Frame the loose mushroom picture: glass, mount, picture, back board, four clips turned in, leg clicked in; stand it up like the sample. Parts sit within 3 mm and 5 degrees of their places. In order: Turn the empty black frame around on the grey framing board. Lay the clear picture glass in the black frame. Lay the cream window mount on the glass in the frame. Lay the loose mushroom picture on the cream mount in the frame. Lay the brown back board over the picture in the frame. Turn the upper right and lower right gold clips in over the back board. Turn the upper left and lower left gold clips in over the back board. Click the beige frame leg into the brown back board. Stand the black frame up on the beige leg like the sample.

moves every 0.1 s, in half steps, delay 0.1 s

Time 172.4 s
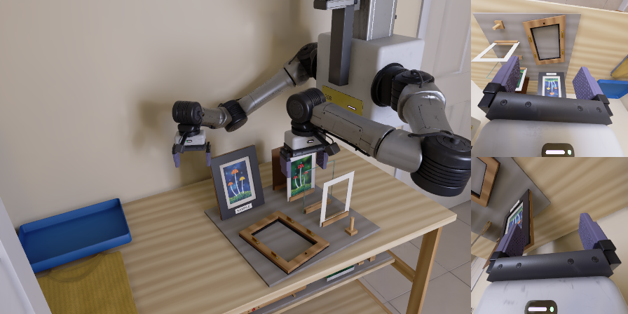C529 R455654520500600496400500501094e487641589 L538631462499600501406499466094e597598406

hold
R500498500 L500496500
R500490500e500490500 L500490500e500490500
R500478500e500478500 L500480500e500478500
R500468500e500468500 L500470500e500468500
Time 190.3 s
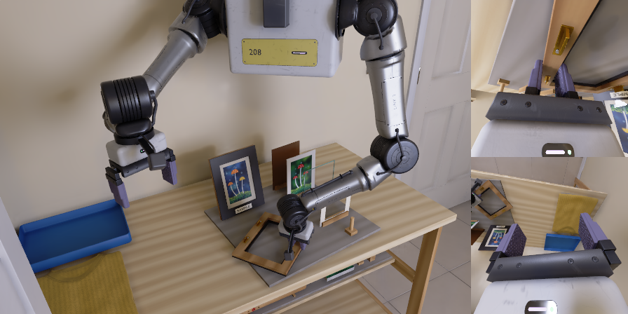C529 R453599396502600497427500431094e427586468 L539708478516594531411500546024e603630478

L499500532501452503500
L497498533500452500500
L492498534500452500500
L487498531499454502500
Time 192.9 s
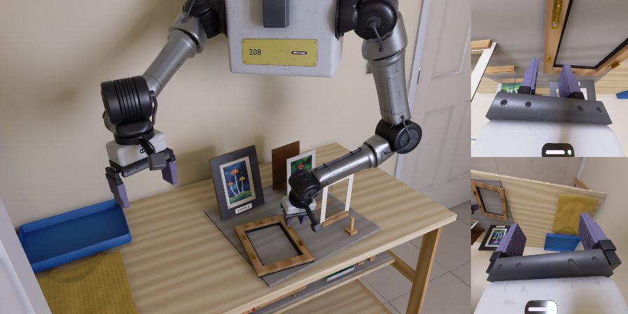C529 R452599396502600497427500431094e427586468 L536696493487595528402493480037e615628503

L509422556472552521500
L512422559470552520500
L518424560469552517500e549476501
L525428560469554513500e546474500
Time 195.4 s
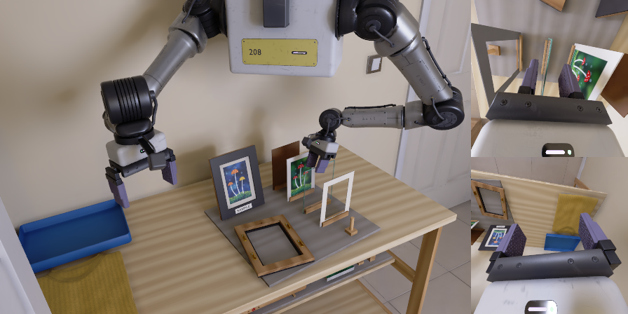C529 R452599396502600497427500431094e427586468 L559671528470594483450500586037e646610504

hold
hold
hold
hold
hold
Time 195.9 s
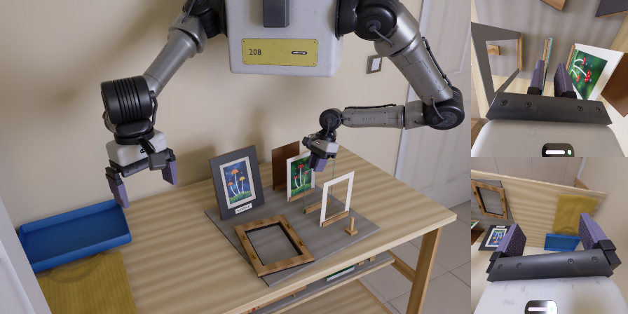C529 R452599396502600497427500431094e427586468 L559671528470594483450500586016e646610504

hold
hold
hold
L500476500
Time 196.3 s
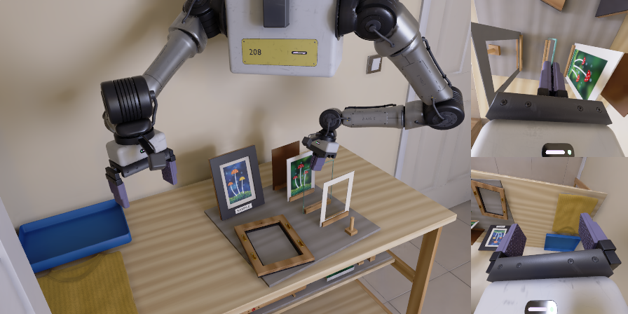C529 R452599396502600497427500431094e427586468 L559671528470594483450500586001e646610504

L496456500
L478458500
L454472496502500501500
L428480481507498505500e454538502
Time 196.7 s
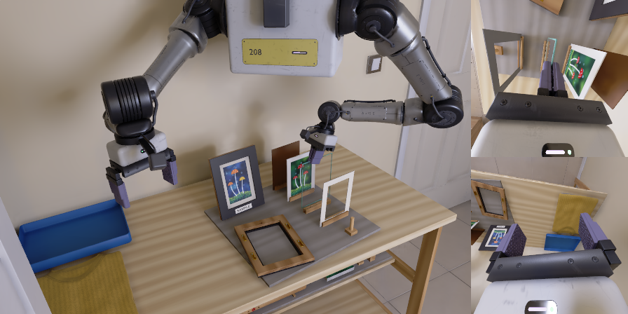C529 R453599396502600497427500431094e427586468 L556663528470594483450499586001e646609506

L412486461511496509500e441546486
L408490444515494511500e439546475
L412492435515494511500e441540465
L423498425515496511500
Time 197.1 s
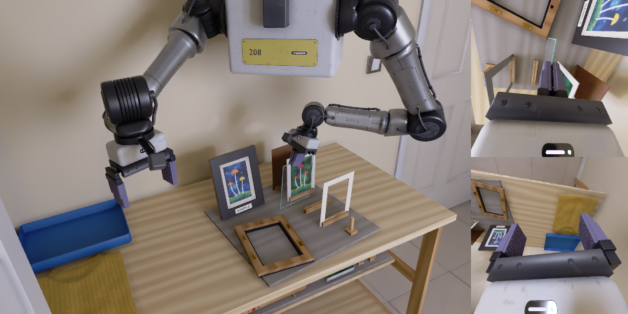C529 R452599396502600497427500431094e427586468 L538661519465593491447488584001e635618504

L431502417515496511500
L442504411513494510500
L450506412514494508500
L462510415512496507500
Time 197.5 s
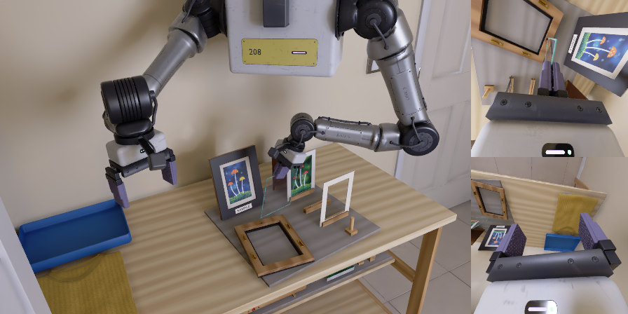C529 R452599396502600497427500431094e427586468 L523661501459591499445476580001e624624493

L473510424510498508500e486502440
L485512442508498506500e495498450
L491514455507498505500e498496464
L495512470503498503500
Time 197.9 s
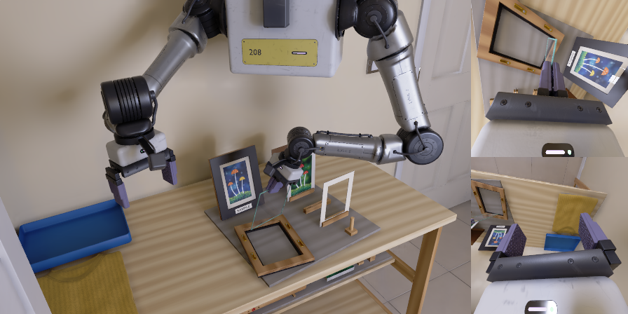C529 R453599396502600497427500431094e427586468 L518664486454589505445467577001e621625481

L497508481502498501500
L499504493
hold
hold
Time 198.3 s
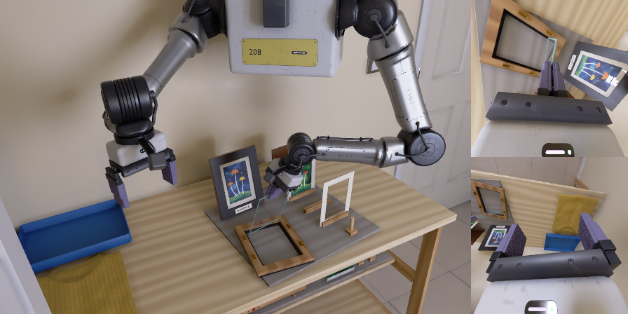C529 R452599396502600497427500431094e427586468 L517665483454588506445466576001e620625478

hold
hold
L502510501
L502522501499500502500
L501526503
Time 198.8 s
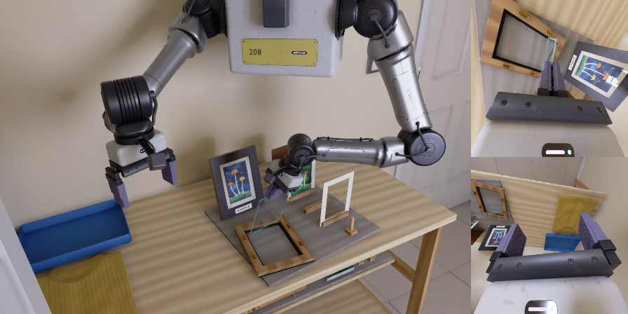C529 R452599396502600497427500431094e427586468 L517667483453588506445466576001e620625478

L498524504502502501500
L491514507502512501500
L485504511500522500500
L479500513500528500500
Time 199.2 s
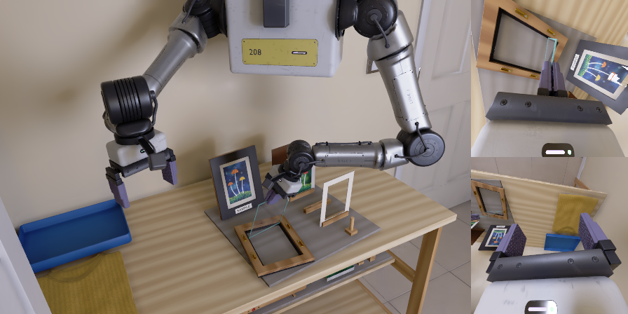C529 R453599396502600497427500431094e427586468 L516671484453588509450465579001e620625478

L479500515500528500500
L479498513500528500500
L480498516500526500500
L488502514500516500500
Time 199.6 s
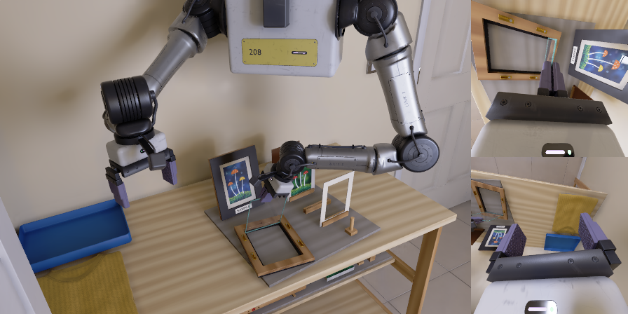C529 R452599396502600497427500431094e427586468 L512671487456588518467465588001e614626472

L495506513500506500527
L499504508
hold
hold
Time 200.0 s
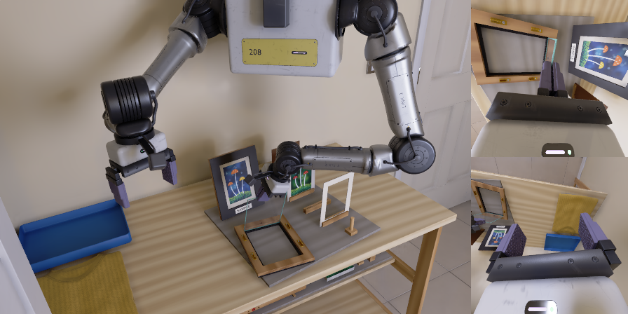C529 R452599396502600497427500431094e427586468 L510671489457588520472465589001e611626471

hold
L500500500
hold
hold
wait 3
